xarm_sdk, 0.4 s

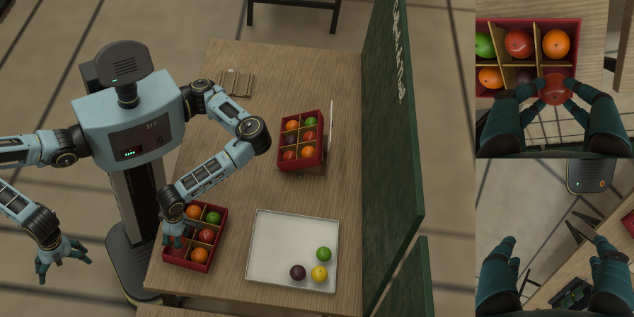R 387 -353 238, 0 0 -100, 0 100 0, 112, tips 19 -66 131, 19 66 131, -19 66 131, -19 -66 131. L 384 -15 109, 0 1 -100, 71 -71 -1, 25, tips 19 20 131, 19 -21 130, -19 -21 130, -19 21 131. Base. Camera 1198 -250 1581, -54 30 -79, 47 88 1
right.set_servo_cartesian([386.7, -352.6, 237.7, 179.9, -0.1, 179.9])
right.set_gripper_position(850)
right.move_thumb(18.6, -65.9, 131.2)
right.move_index(18.6, 65.8, 131.2)
right.move_middle(-18.6, 65.8, 131.2)
right.move_ring(-18.6, -65.7, 131.2)
left.set_servo_cartesian([384.5, -15.3, 108.6, -179.7, -0.5, 45.1])
left.set_gripper_position(190)
left.move_thumb(19.2, 20.5, 130.5)
left.move_index(18.6, -20.7, 130.4)
left.move_middle(-18.6, -21.0, 130.2)
left.move_ring(-18.6, 21.0, 130.6)
base.move(0.0, 0.0, 0.0)

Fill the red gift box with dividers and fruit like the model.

right.set_servo_cartesian([386.6, -351.8, 237.8, 180.0, 0.0, 179.9])
right.move_index(18.6, 65.7, 131.2)
right.move_middle(-18.6, 65.7, 131.2)
left.set_servo_cartesian([381.7, -20.9, 105.1, -179.9, -0.1, 45.1])
left.set_gripper_position(78)
left.move_thumb(19.0, 16.1, 129.5)
left.move_index(18.6, -12.2, 127.6)
left.move_middle(-18.6, -13.6, 128.4)
left.move_ring(-18.6, 11.6, 127.7)
base.move(0.1, 0.0, 0.0)
